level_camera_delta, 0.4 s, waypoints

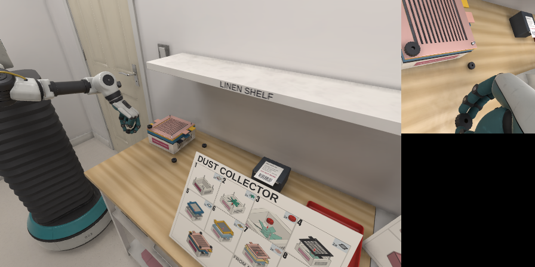R -330 479 762, -24 96 -15, 97 24 -2, 17, tips 15 32 124, 24 63 125, 7 64 125, -10 43 56, -22 42 51. Base. Camera 647, -1 55 83, 100 1 0

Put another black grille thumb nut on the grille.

R509507499500500501485t501517494i498492497m499491496r500500500l501500500 B558424503
